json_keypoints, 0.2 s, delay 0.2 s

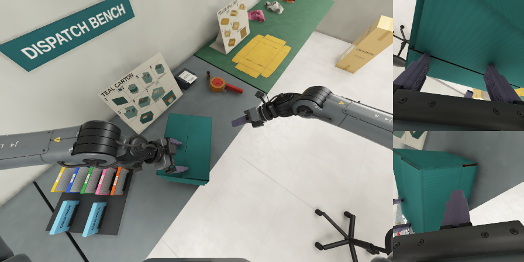R 521 -179 227, 4 68 -73, 27 -71 -65, 0. L 360 63 251, 14 -52 -84, 96 27 0, 94. Base. Head 0 64. Camera 222 0 765, 44 0 -90, 0 -100 0
{"right": {"points": [515.3, -260.7, 314.5, 517.9, -171.4, 233.7, 523.4, -185.6, 220.7]}, "left": {"points": [343.2, 124.9, 352.2, 415.2, 77.8, 251.0, 305.5, 47.6, 251.0]}, "base": [0.0, 0.0, 0.000], "head": [-0.001, 1.120]}

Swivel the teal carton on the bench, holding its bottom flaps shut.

{"right": {"points": [514.4, -260.3, 279.3, 517.0, -171.0, 198.6, 522.5, -185.2, 185.5]}, "left": {"points": [343.2, 124.7, 347.5, 415.3, 78.2, 246.0, 305.4, 47.9, 245.9]}, "base": [0.0, 0.2, 0.000]}
